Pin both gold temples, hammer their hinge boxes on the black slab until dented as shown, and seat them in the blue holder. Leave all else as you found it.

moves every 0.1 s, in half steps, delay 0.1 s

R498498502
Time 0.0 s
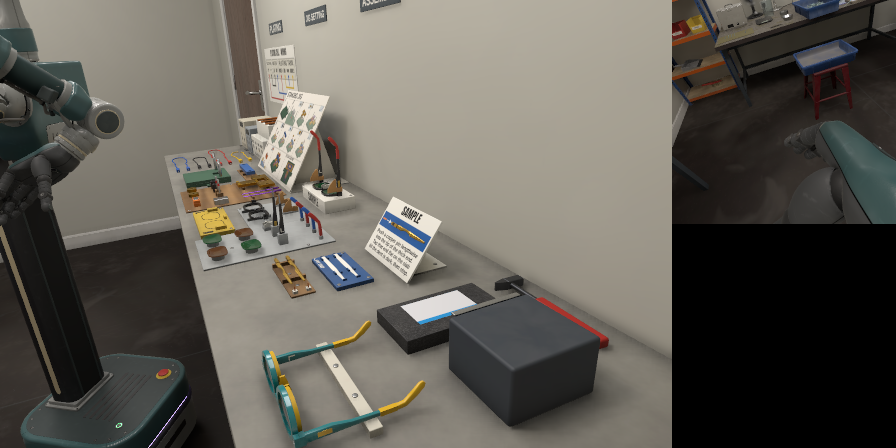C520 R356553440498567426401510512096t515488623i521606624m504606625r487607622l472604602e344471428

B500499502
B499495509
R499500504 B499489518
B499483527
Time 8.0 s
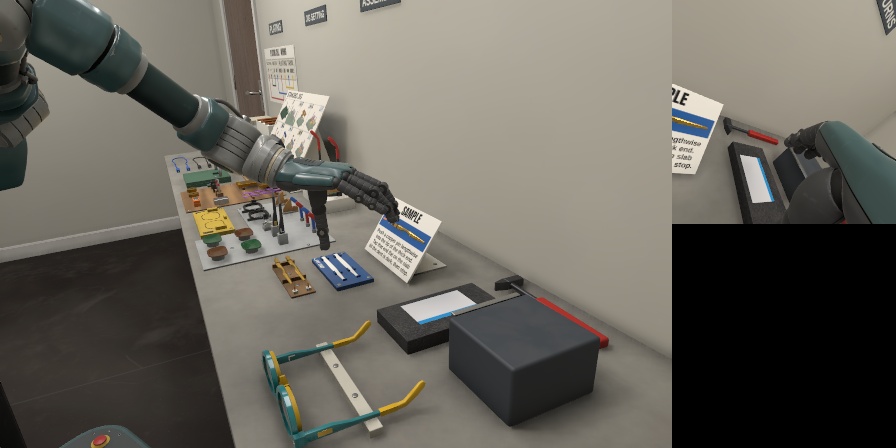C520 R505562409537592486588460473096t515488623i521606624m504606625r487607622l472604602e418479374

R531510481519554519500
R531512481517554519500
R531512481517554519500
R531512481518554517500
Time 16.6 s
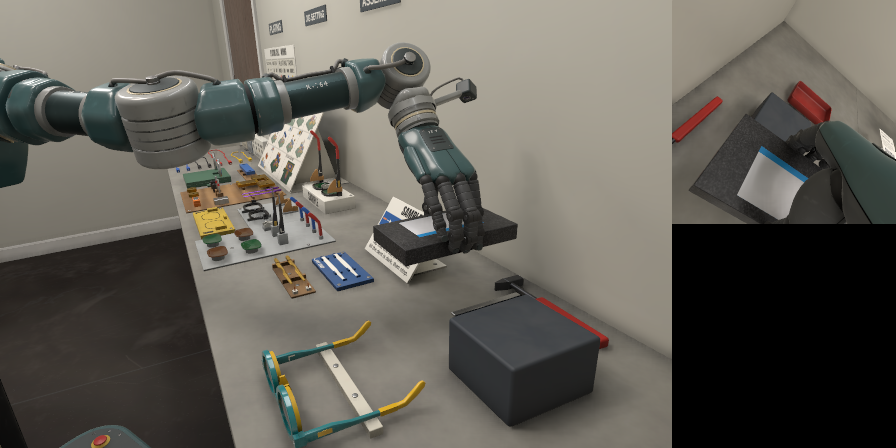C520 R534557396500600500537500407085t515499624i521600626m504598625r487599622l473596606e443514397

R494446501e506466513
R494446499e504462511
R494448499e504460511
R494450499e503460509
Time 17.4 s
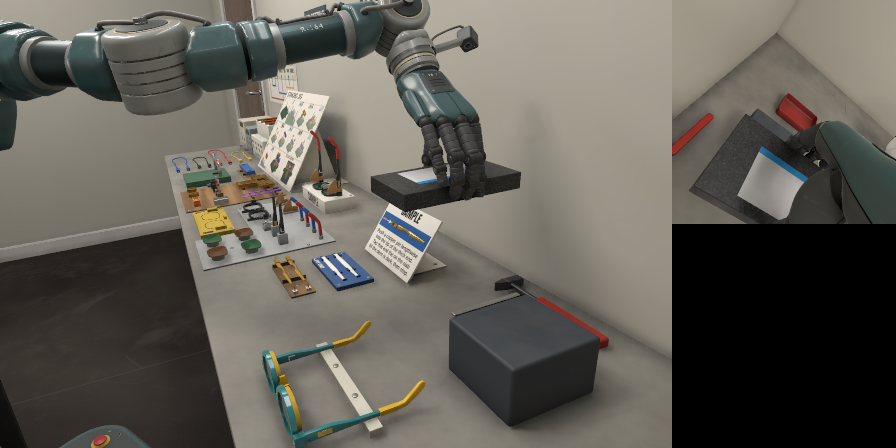C520 R534539396500600500537500407085t515499624i521600626m504598625r487599622l473596606e443498397

R494456499e502466510
R492450499t501550492i500478503e503462509
R492448499e505460509
R494454499e502466510
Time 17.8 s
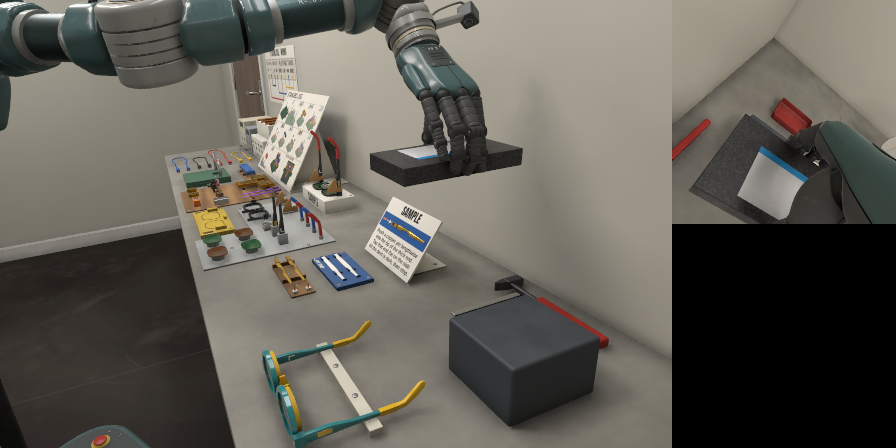C520 R534531397500600500537500407085t515499624i521600626m504598625r487599622l473596606e443489397

R494454499e504468511
R494458501498500500500e502470510
R494454499e504466511
R492450499e503462509
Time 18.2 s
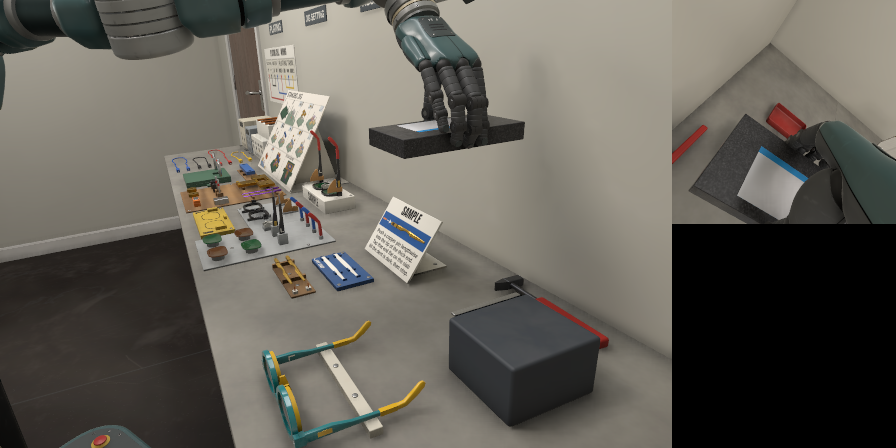C520 R534523397500600500537500407085t515499624i521600626m504598625r487599622l473596606e443481397

R492450499e505462509
R492456499e504470511
R494458499e504468511
R494460499e504468511
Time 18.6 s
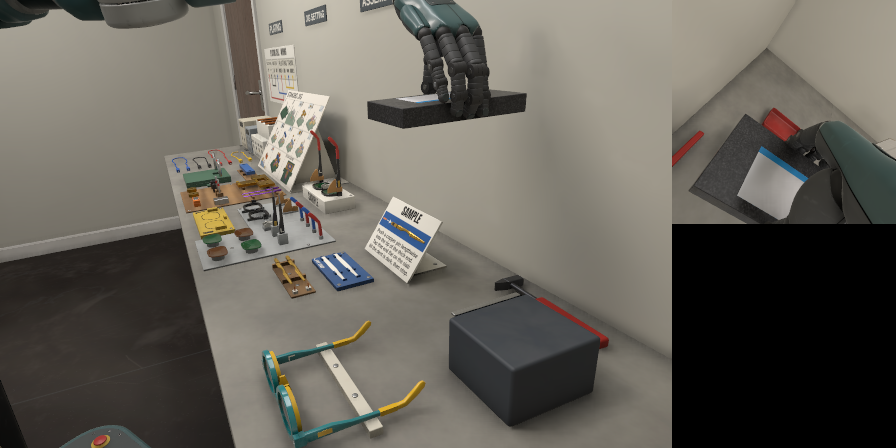C520 R534515396500600500537500407085t515499624i521600626m504598625r487599622l473596606e443473397

R494458499e504470511
R492460501e504472511
R492466501e504472511
R492478499t502550492i499478503r501490501e501482508
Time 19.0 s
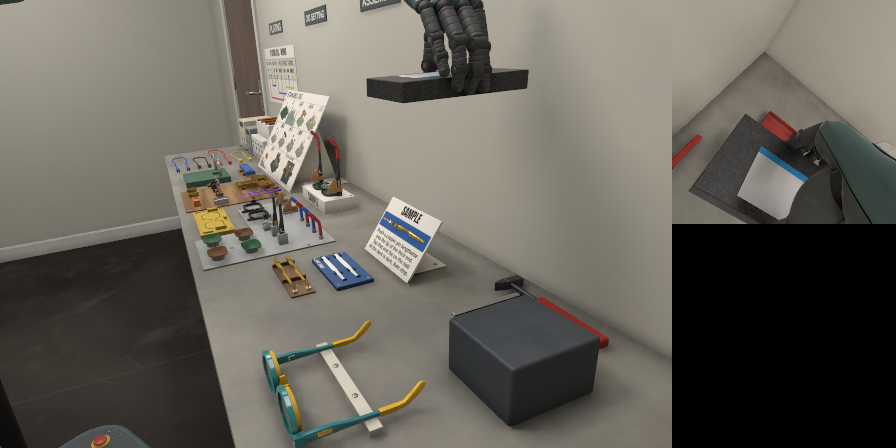C520 R534509397500600500537500407085t515499624i521600626m504598625r487599622l473596606e442466397

R494488499e502496510
hold
hold
hold
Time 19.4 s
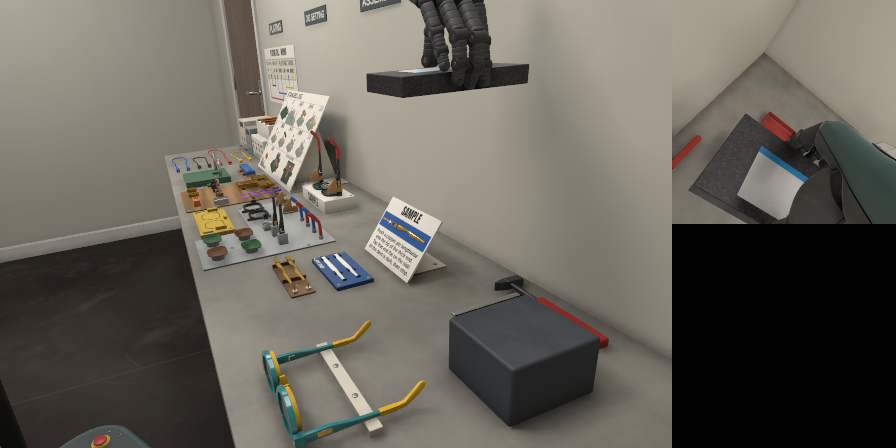C520 R534509397500600500537500407085t515499625i521600626m504598625r488599622l473596606e443465397

hold
B499499499
B497494495
B494487489
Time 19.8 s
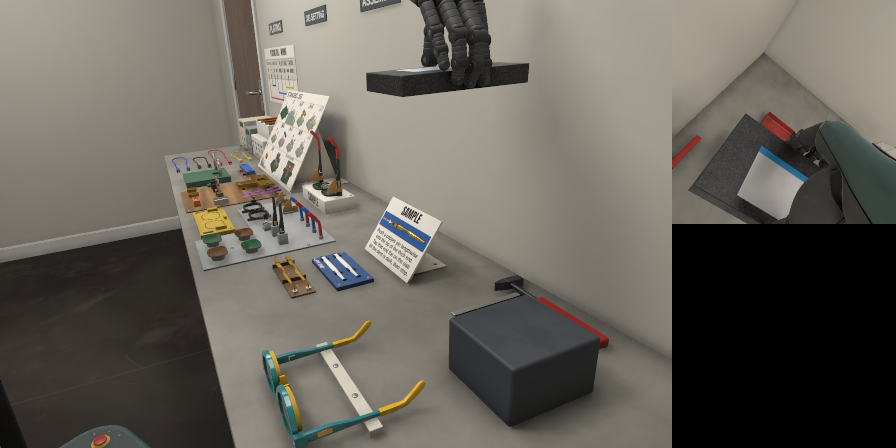C520 R534508395500600499537499407085t515499625i521600626m504598625r488599622l473596606e443465396

B490479482
B486473476
B483467471
B481464468
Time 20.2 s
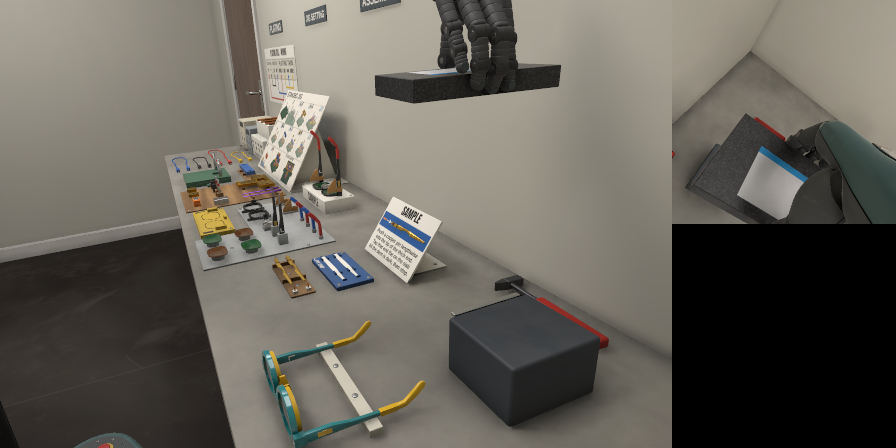C520 R536508371500600500531500405085t515499625i521600626m504598625r488599622l473596606e444465378

B480461467
B479461466
B480461466
B481463467
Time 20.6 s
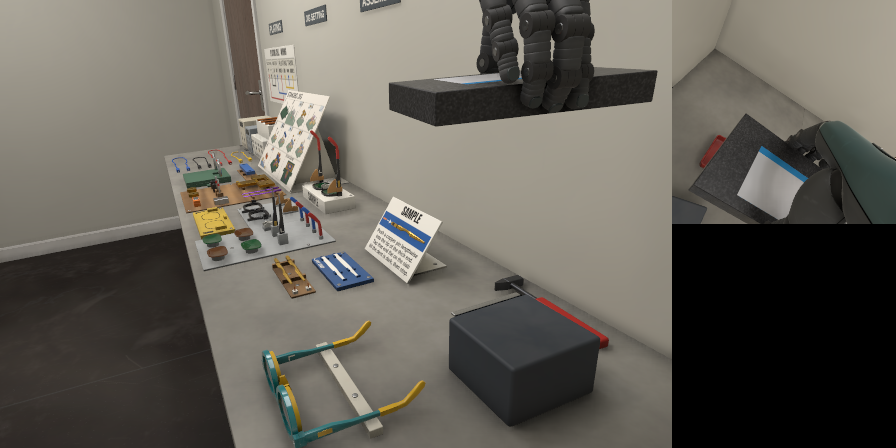C520 R535508333500600500521500402085t515499625i521600626m504598625r488599622l473596606e444465349

R491490503 B482466470
B484470475
B487475479
B491482485
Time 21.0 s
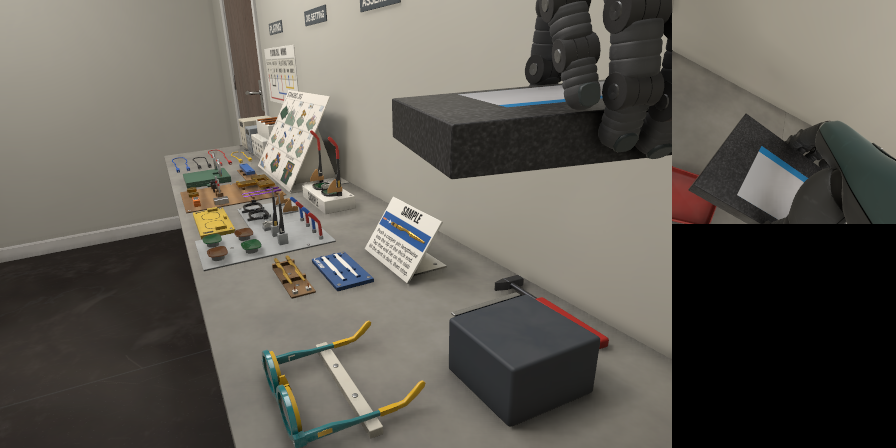C520 R531508303500600500513500401085t515499625i521600626m504598625r488599622l473596606e442465326

B495490491
hold
hold
hold
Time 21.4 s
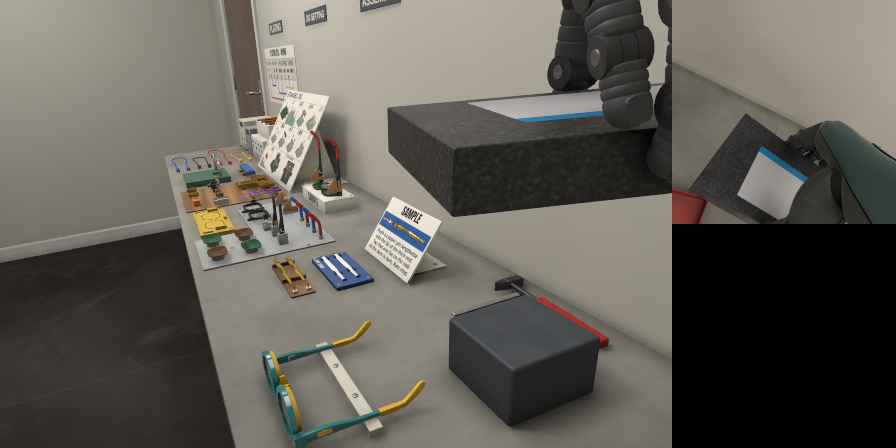C520 R530508298500600500512500401085t515499625i521600626m504598625r488599622l473596606e441465322

hold
hold
hold
hold
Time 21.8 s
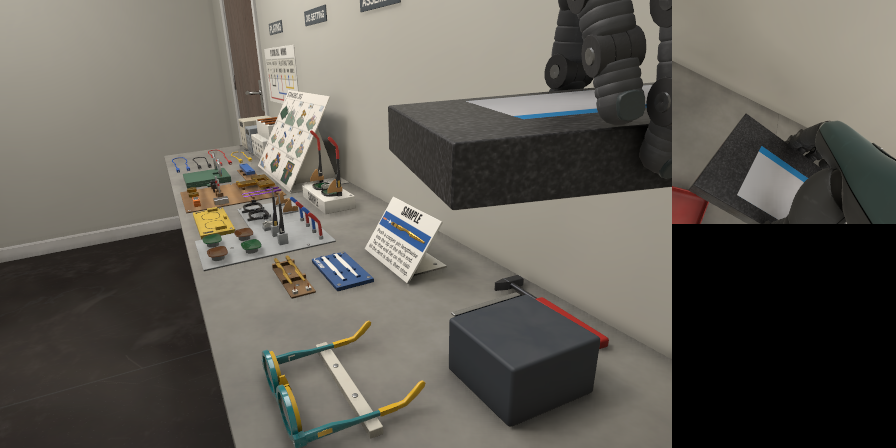C520 R530508298500600500512500401085t515499625i521600626m504598625r488599622l473596606e442465322

hold
hold
R481502519500492500500
R468514537500482500500
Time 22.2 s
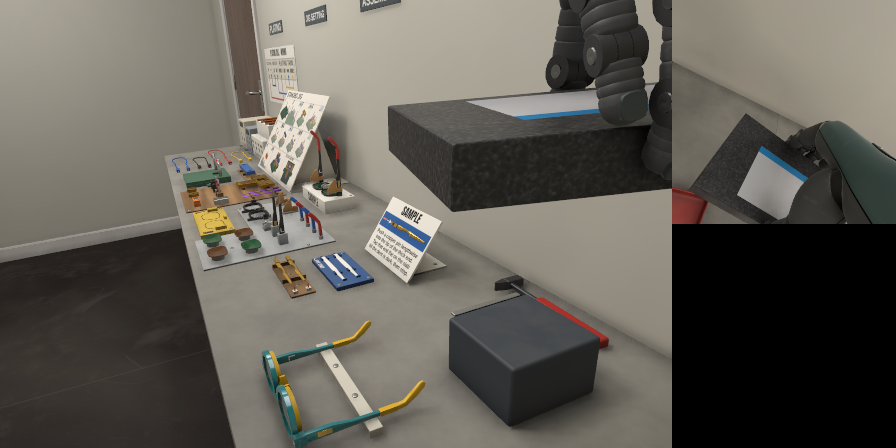C520 R529509299500600500514500401085t515499625i521600626m504598625r488599622l473596606e440464321

R453526557500474500500
R442532570500468500500
R439538579500464500500
R441540580500464500500
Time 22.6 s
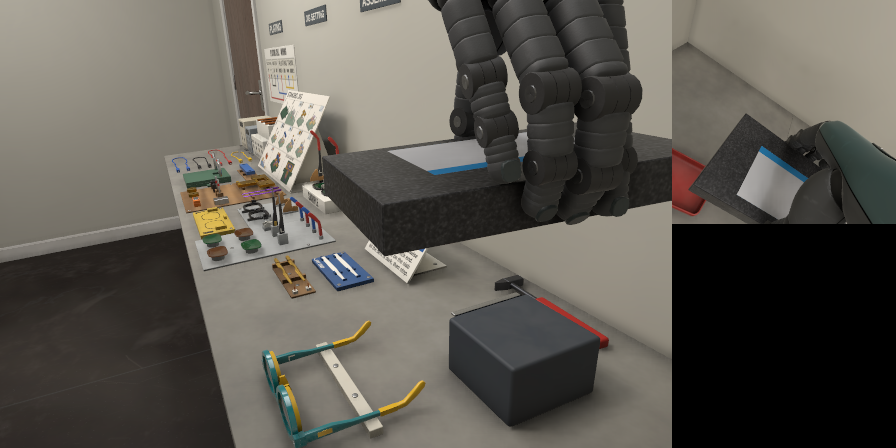C520 R519517313501600499535499406085t515499625i521600626m504598625r488599622l473596606e431452312

R441540578502466502500
R441540578502466502500
R441538578502464500500
R441538578500464500500
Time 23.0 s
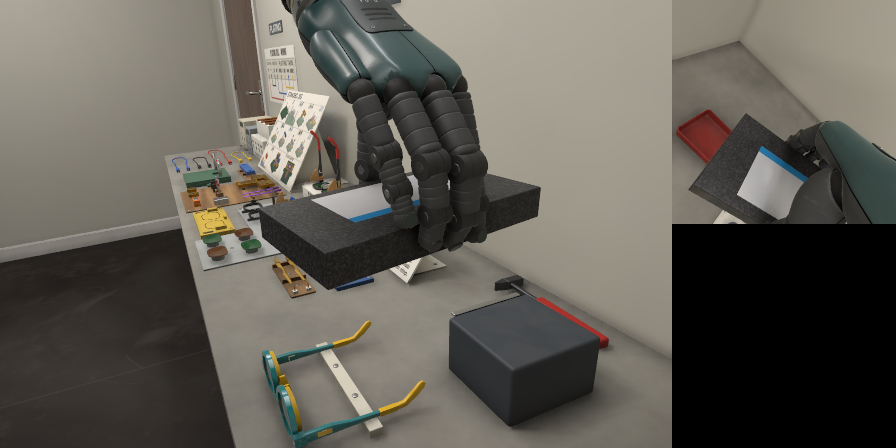C520 R508527330500600500558500418085t515499625i521600626m504598625r488599622l473596606e427445310

R443538576500464500500
R443540578500464502500t502550492i500479503r500489501
R443538578500464502500
R443538578500464500500
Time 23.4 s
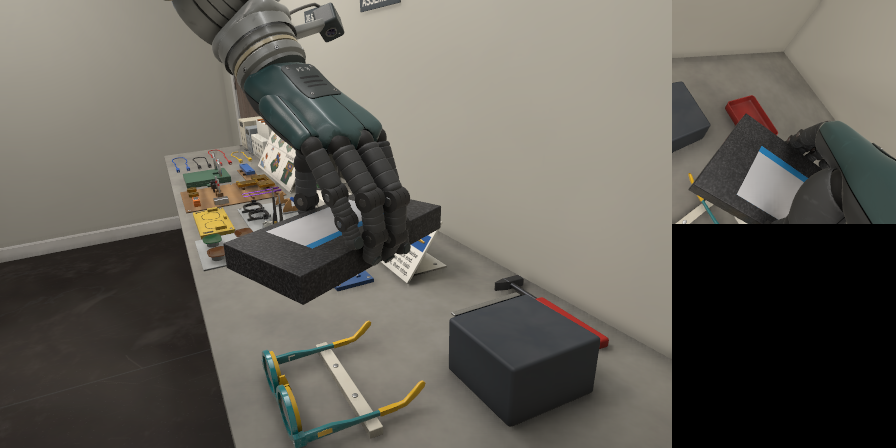C520 R497537346500600499577500436085t516499625i521600626m504598625r487598622l473596606e427446310

R443540576500464500500
R443540578502466500500
R443540578502466500500
R443540578500464500500
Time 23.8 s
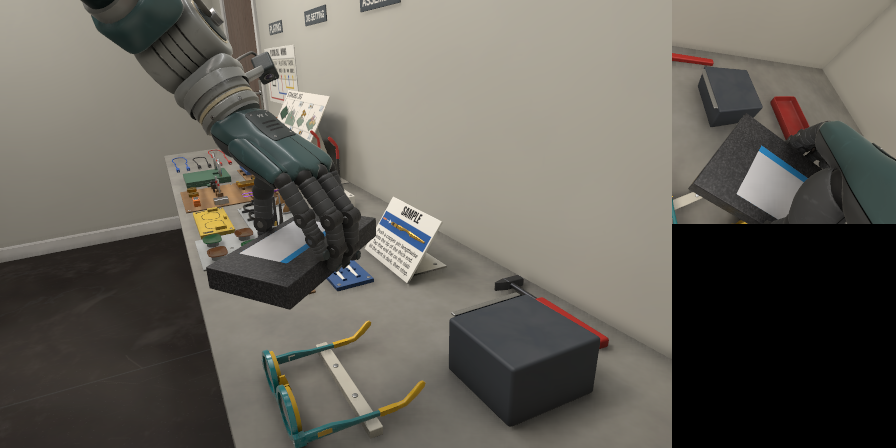C520 R485547362500600500591500458085t516499625i521600626m504598625r487598622l473596606e430452312

R443540578500464500500
R445538578500464500500
R443538578500464500500
R443540578500464500500
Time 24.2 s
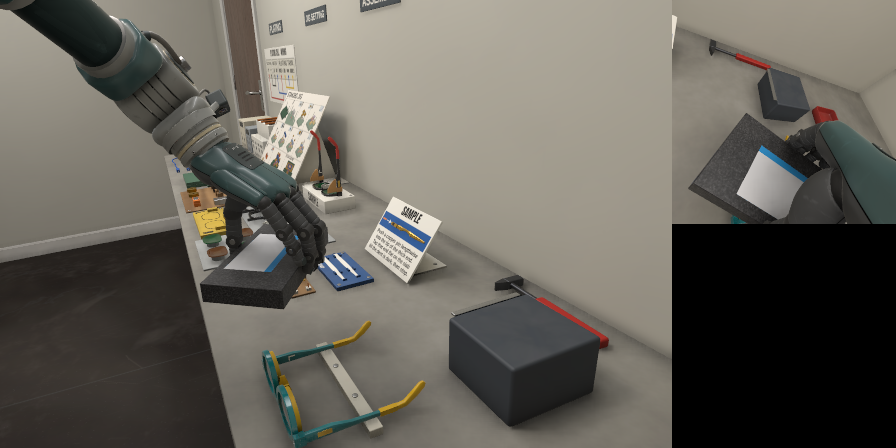C520 R474557379500600500599500484085t516499625i521600626m504598625r487598622l473596606e434464314

R443540578500466500500
R443540578500466502500
R443540578500464502500e508564528
R445540578502464500500t500550492e509560534
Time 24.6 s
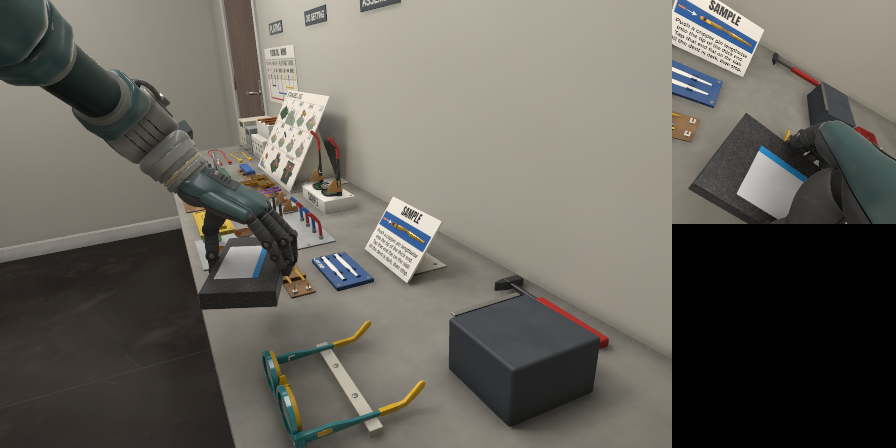C520 R463567395499600499600501509085t516499625i521600626m504598625r487598622l473596606e436479320

R445540578502464498500
R446538574500466500500
R452530563500472500500
R464520549500478500500
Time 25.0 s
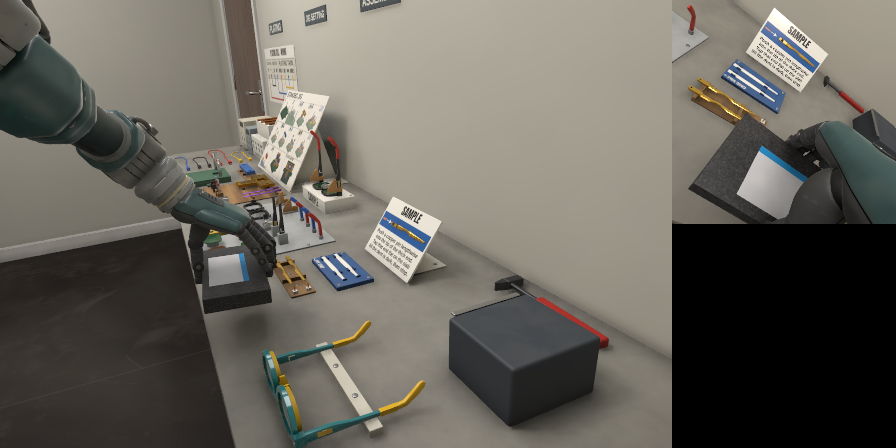C520 R452576411500600500595500533085t516499625i521600626m504598625r487598622l473596606e436492327

R480508525500488500500
R493498509
hold
hold
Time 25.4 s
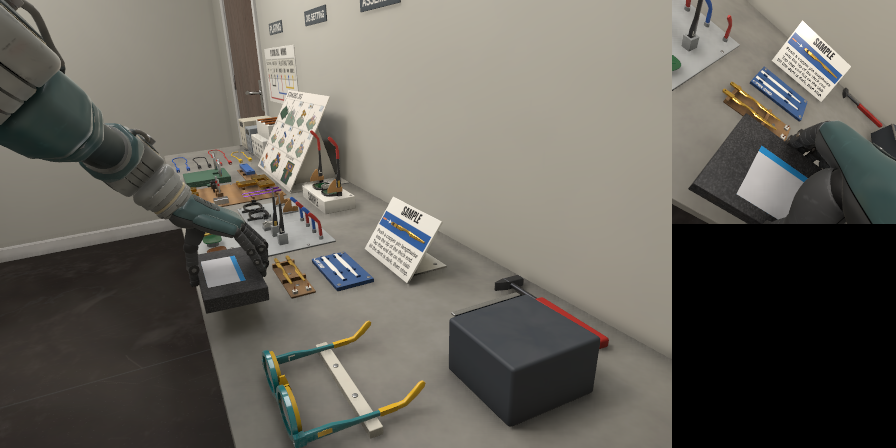C520 R450578414500600500593500538085t516499625i521600626m504598625r487598622l473596606e436495329

R495510503
R495526507
R495538507
R497538508500502498500
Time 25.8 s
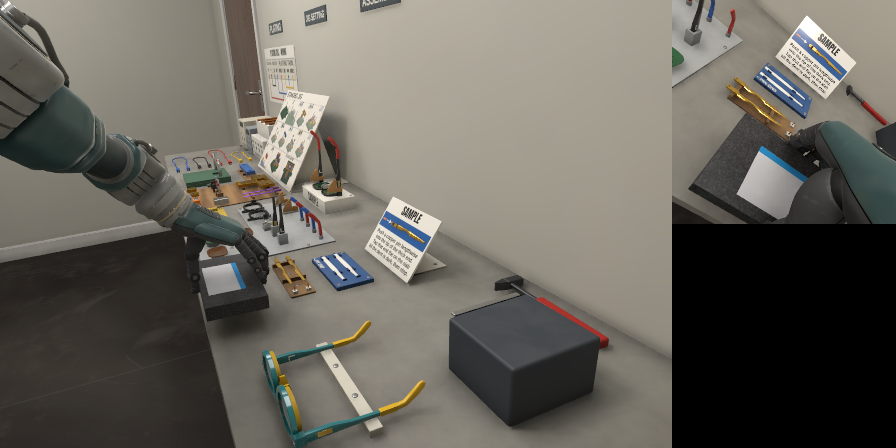C520 R450584415499600500593501538085t516499625i521600626m504598625r487598622l473596606e435499331

R497532504
R497520504
R498512500t499550492i500480503m501485499r501489501
R496508501e503502505
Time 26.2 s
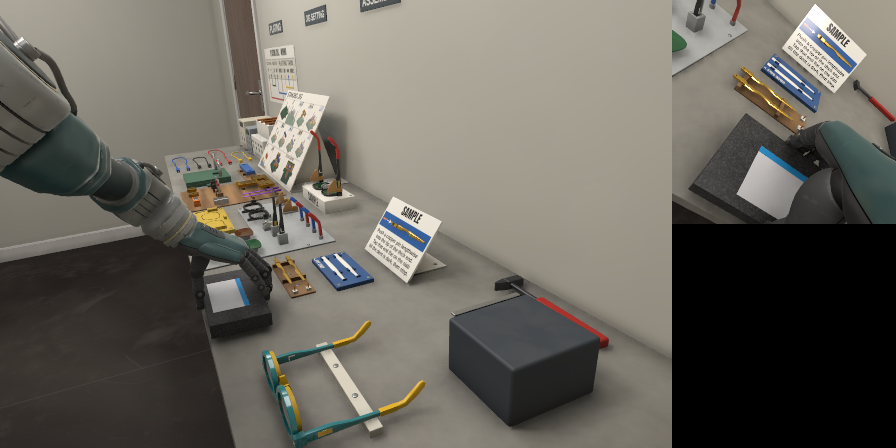C520 R450590416500600500593500537085t516499625i521600626m504598625r487598622l473596606e434502333

R498502500e505498505
R498498500
R498496500
hold
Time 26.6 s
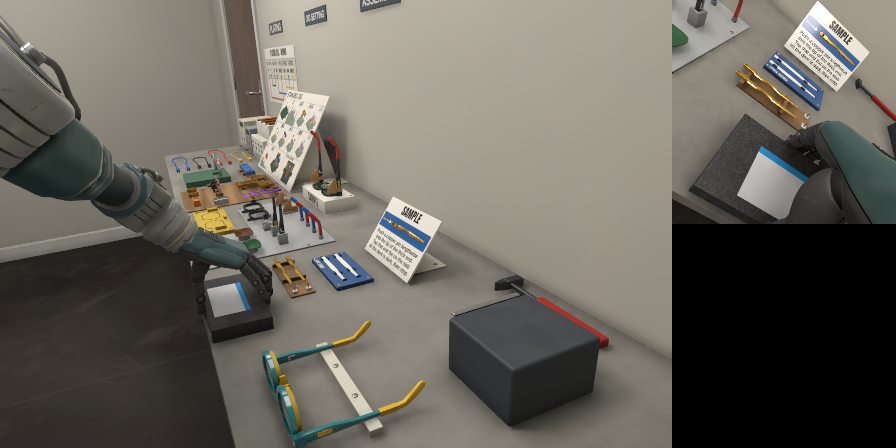C520 R450591416500600500593500537085t515500625i521600626m504599625r488599622l473596606e434503333

R498496500498500500500
hold
hold
R498500500t500538497i499485503m500488499r501491501
Rt500513501i500495501m500496500r500497501
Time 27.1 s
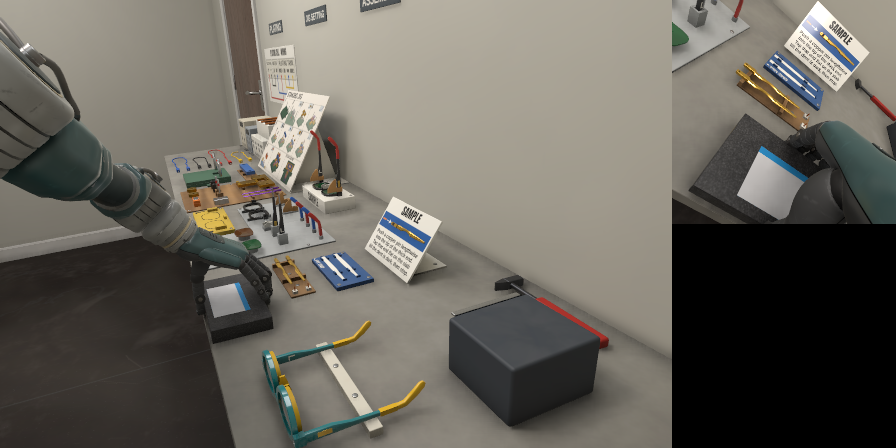C520 R450591415501600500593499537086t515499624i521601626m504599625r488599622l473596606e434503334

Rt500499500i501500500m500501500r500501500l500501500
Rt500499500i500501500m500501500r500501500l500502500
Rt500499500i500502500m500502500r500502500
Ri500501499m500503500r500503500l500502499
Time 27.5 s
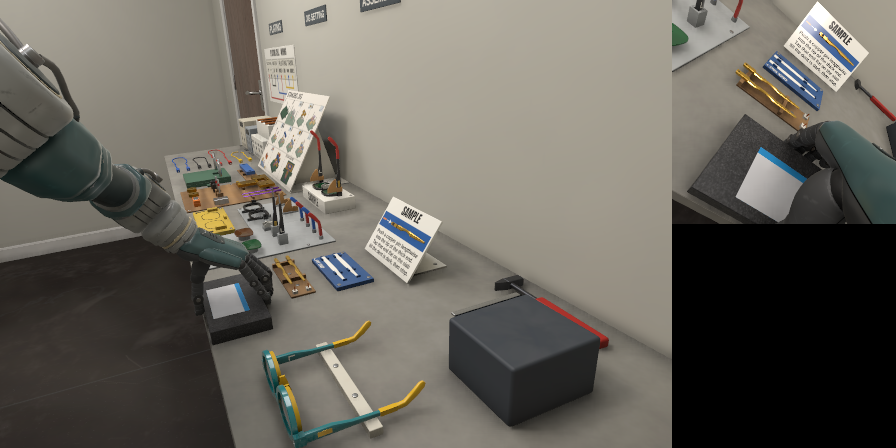C520 R450591415501600500593499537092t515495624i522604625m504600625r488600622l473596607e434503334

Rt500495500i500501500m500506500r500506500l500506497
Rt500492498i500502499l500508496
Rt500493498i500503499l499508496
Rt500498499r500501500l499504498
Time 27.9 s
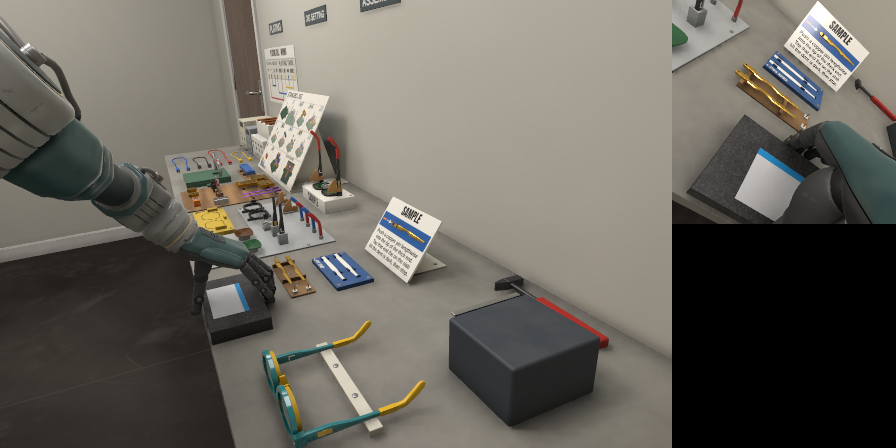C520 R450591416500600500593500537096t515487623i522604625m504606625r488606622l473603603e434503334

Ri499503499
hold
Ri499500500
Ri500499500
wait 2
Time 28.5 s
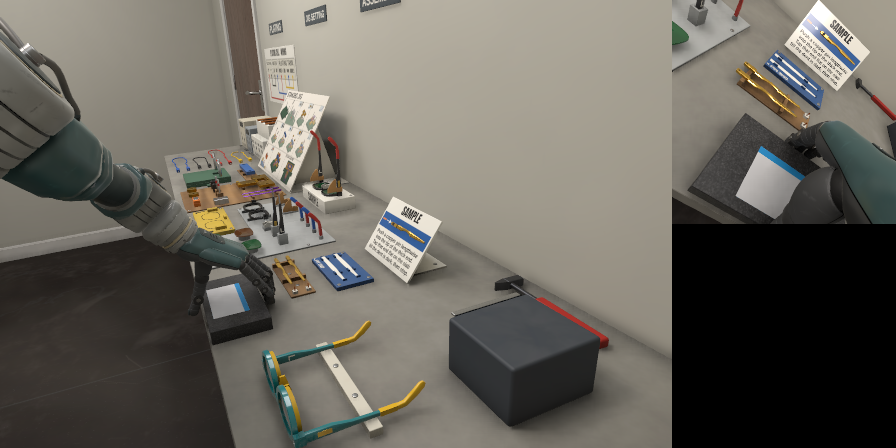C520 R450592415500600500593500537096t515487623i521606624m504606625r488607622l472605602e434503334

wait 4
R498498502
R498496502
hold
hold
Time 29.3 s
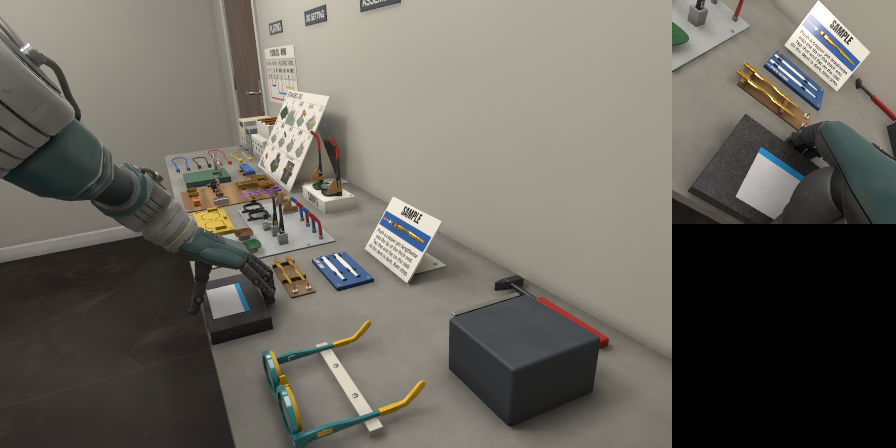C520 R450591416500600500593500537096t515488623i521606624m504606625r488607622l472605602e434503334

R498498500
hold
R498496500
R498494500
R498490500
R498484500
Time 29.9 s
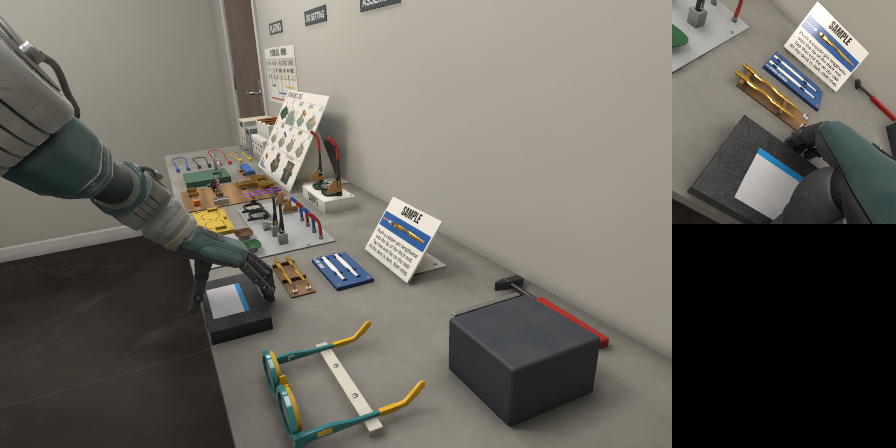C520 R450590415500600500593500537096t515488623i521606624m504606625r488607622l472605602e435502333

R500474502
R510462514
R523450524
R541442537
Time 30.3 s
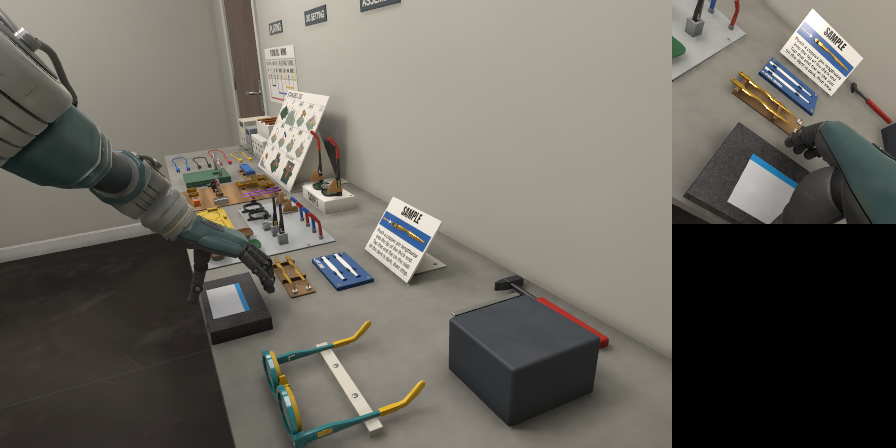C520 R452584417500600500593500537096t515488623i521606624m504606625r488607622l472605602e436500333

R552442545
R548450544
R535462534e522488518
R518478517
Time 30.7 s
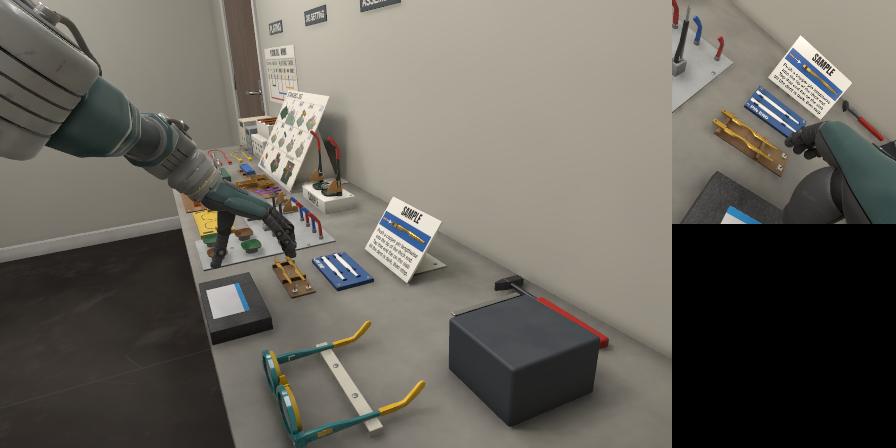C520 R462573425500600500593500537096t515488623i521606624m504606625r488607622l472605602e441498338

hold
R496498499l500499500
hold
hold
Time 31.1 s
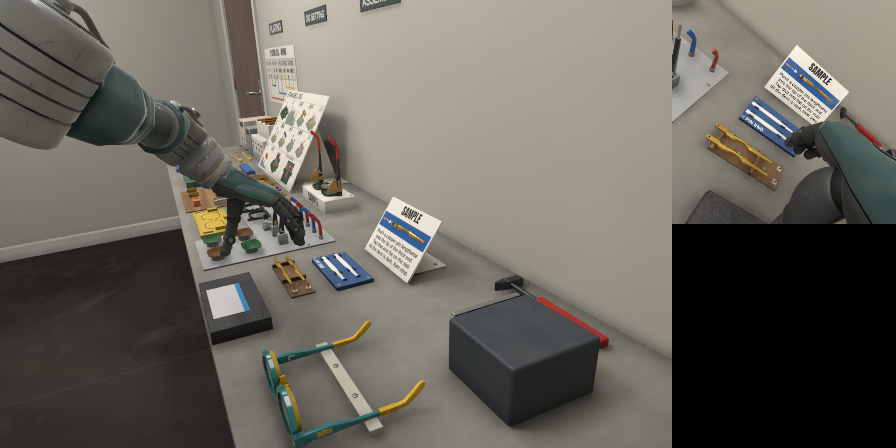C520 R463571427500600500593500537096t515488623i521606624m504606625r488607622l472604602e442497338

R498500502m500499500l500499501
Ri498500500m500485500r500493501l500498502
Ri496500500m500453485r500461496l501483507
Ri495500500m501446465r502437470l505451499
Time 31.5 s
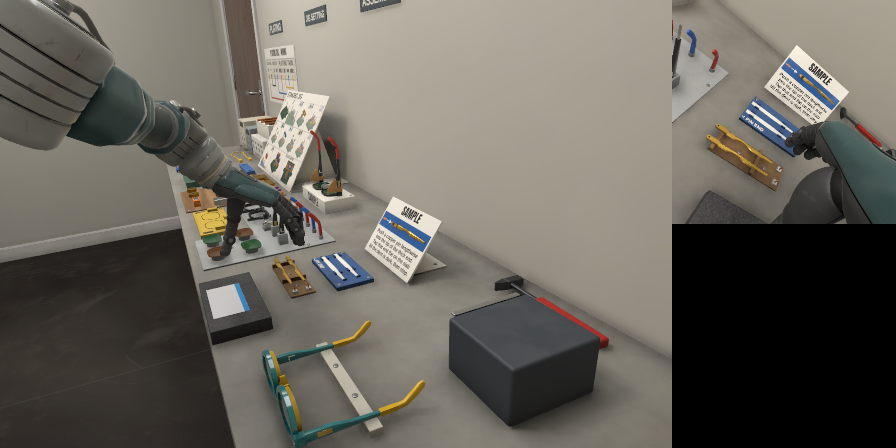C520 R463572427500600500593500537096t515488623i519606624m504595625r488601623l472602604e442497338

Rm502461454r502448449l507439472
Rm502484466r502477455l505460453
Rr501497478
Rl500500483
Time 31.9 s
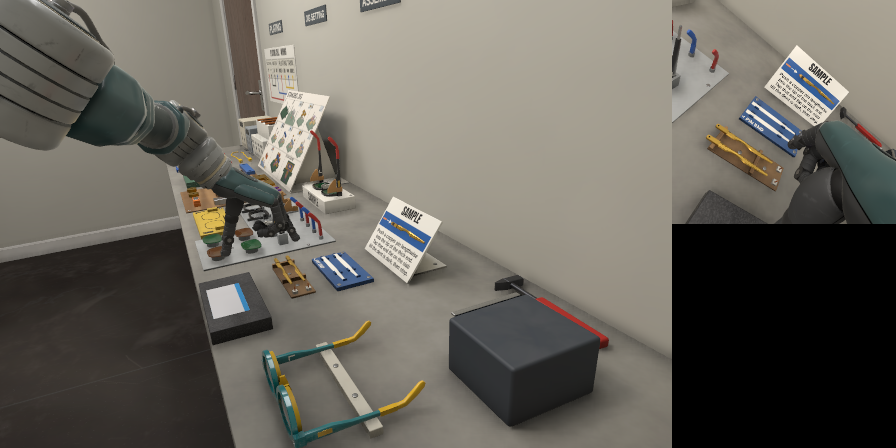C520 R463571427500600500593500537072t515488623i515606624m506544577r490540572l478538570e442497338

Rr500500498l501500495
Rm500500499r500500496l501500497
Rr500500498
R498500502t500508502i500498501r500500498l500500499
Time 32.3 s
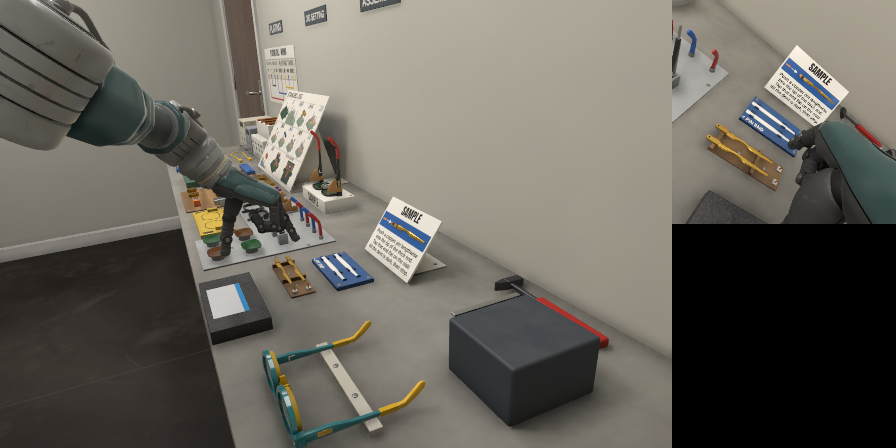C520 R463572427500600500593500537072t515488623i515606624m506543574r490540568l479539560e442497338

R503510505t500511502i500492502
R509522509t500512501i499489501
R516536517500498500500t500510499i499488501
R521544520t500510493i500488494
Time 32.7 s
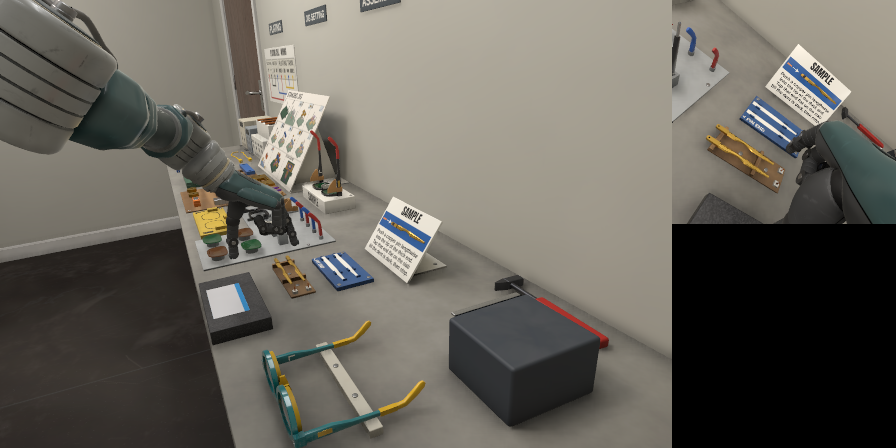C520 R465575428500600500593500537055t515500624i515595625m506543574r490540567l479539560e441500341

R519540519t500512485i500488487
R514530514t501510484i501489483
R507516507t501509489i501491488
Rt501511495i502490495
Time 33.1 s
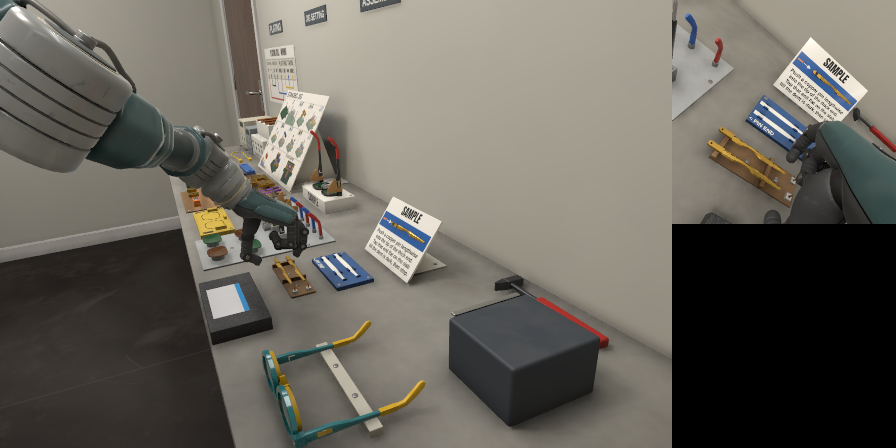C520 R469583432500600499593500538032t516514609i515578610m506543574r490540567l479539560e441504345

Rt501510498i501490499
Rt501510499i501488500
Rt501507500i501495500
Ri501495500
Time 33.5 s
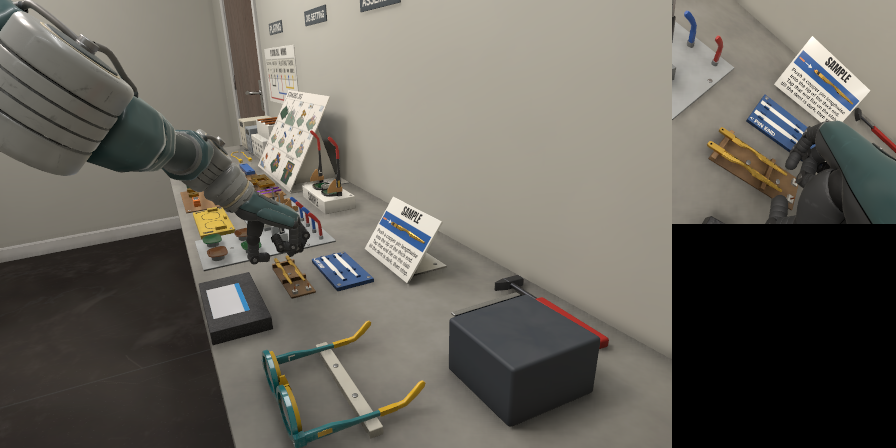C520 R469583432500600500593500538013t517527606i517565608m506543574r490540567l479539560e441504345

Ri500499500
Rt500499499i501493498m500500499r500501498l500500499
Rt500498500i500499500m500501500r500500499l501500500
R494502509502500498500t500501500i500499500l500500501
